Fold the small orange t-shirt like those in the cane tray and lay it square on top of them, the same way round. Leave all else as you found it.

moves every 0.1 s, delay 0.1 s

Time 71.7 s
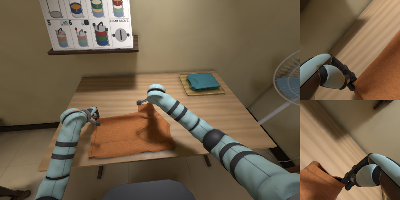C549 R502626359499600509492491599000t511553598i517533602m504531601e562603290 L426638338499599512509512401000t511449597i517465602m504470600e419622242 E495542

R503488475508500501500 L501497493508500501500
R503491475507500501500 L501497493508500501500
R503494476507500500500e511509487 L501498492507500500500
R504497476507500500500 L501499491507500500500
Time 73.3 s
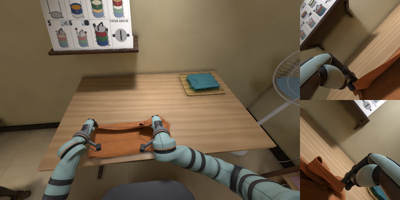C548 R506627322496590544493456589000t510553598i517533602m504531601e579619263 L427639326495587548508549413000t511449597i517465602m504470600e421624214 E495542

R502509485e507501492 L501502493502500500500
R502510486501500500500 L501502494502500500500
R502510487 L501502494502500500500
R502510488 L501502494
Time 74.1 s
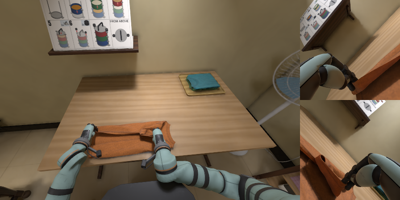C548 R507636313496588547493453588000t510553598i517533602m504531601e583620256 L428641322495585553508553415000t511449597i517465602m504470600e423624207 E495542

hold
hold
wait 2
R501498500
hold
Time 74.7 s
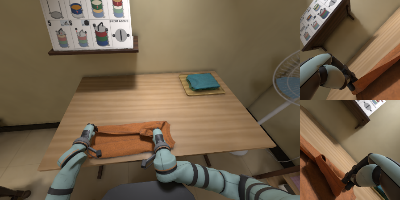C548 R507636313496588547493453588000t510553598i517533602m504531601e583620256 L428641322495585552508553415000t511449597i517465602m504470600e423624207 E495542

hold
hold
hold
hold
R500499499
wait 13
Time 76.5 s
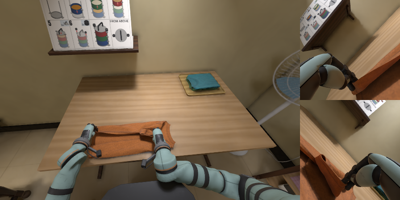C548 R508636313496588547493453588000t510553598i517533602m504531601e583620256 L428641322495585552508553415000t511449597i517465602m504470600e423624207 E495542

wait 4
R500501498 L500500499
R500503496 L500501498
R501504495 L501501498
R501504496 L501501499
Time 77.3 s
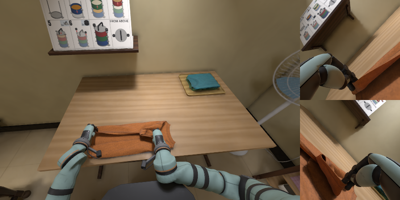C548 R507637312496588547493453588000t510553598i517533602m504531601e583620255 L428642322495585552508553415000t511449597i517466602m504470600e423624207 E495542

R501504496 L500501499
R500505496 L500501498
R500505495 L500501498
R501504496e502500501 L501501498
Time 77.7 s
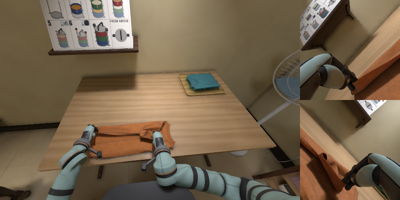C548 R508639311496588547493453588000t510553598i517533602m504531601e584620254 L428643322495585553508553415000t511449597i517466602m504470600e424624206 E495542

R501501497
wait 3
Rt507520485m501494496 L500498499t506482487
Rt505510493i499491495m500501499 Lt505491494i499510494m500497500
Rt503487504i500509502m498516504 Lt502513504i501493501m499482505
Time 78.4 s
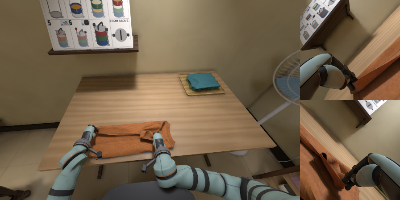C548 R508640310496588547493453588000t510553598i517533602m504531601e585620254 L428643321495585552508553415000t511449597i517465602m504470600e424624206 E495542

Rt502469507i502524504m498527505 Lt502529507i501477503m499471505
Rt502469507i501523503m498526505 Lt501530508i501477503m500473507
Rm499524505 Lt500533509m499476507
Rt500468508i501522505 Li501478505
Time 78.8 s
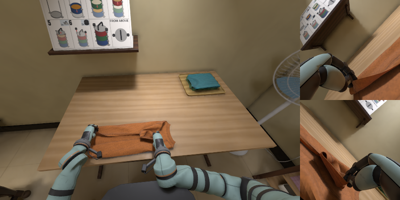C548 R508640310496588547493453588000t512550596i517538600m504538598e585620254 L428643321495585552508553415000t512450596i518462600m504464597e424624206 E495542

hold
Rm499519508 Lm499481508
hold
hold
hold
Rt500470509
hold
hold
hold
hold
hold
hold
hold
hold
Li501478507
hold
hold
hold
hold
hold
hold
hold
Lt501530508
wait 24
L500498499
R500497499 L500497499
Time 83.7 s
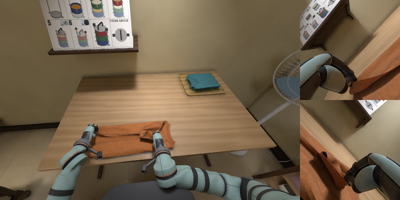C548 R508640310496588547493453588000t512548596i517537599m504539596e585620254 L428643321495585552508553415000t512453596i517462598m504463595e424624206 E495542

hold
L500497499
R501497499
L501497499
